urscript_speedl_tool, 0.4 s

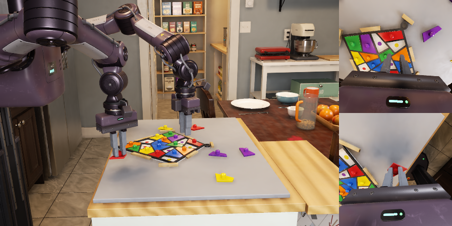R -158 372 880, 0 100 0, -83 0 -56, 13. L 45 364 1028, 0 100 0, 47 0 -88, 21. Base. Camera 443, -1 28 96, 100 2 0

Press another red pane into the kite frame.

speedl(in_tool([-0.125, -0.195, -0.017, -0.01, 0.00, -0.63]), a=5) # right
rq_move(255) # right
speedl(in_tool([0.166, -0.209, -0.028, -0.01, 0.01, -0.28]), a=5) # left
rq_move(192) # left
set_base([0.000, 0.000, 0.000])
